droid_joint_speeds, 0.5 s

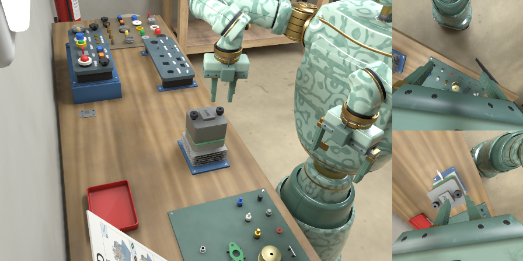R joints 106 46 -84 117 -121 123 152, 419 -186 212, -1 0 -100, -84 54 0, 35. L joints 131 39 -110 132 137 -89 112, 340 138 198, 0 -1 -100, 0 100 -1, 110. Torso joints 316. Base. Camera 957 372 740, -48 -59 -65, -80 59 6

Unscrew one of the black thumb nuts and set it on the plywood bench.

[-0.07, 0.01, -0.01, 0.04, -0.06, -0.04, 0.10, 0.71, 0.00, 0.00, 0.00, 0.00, 0.00, 0.00, 0.00, 0.00, 0.000, 0.000, 0.000, 0.000]
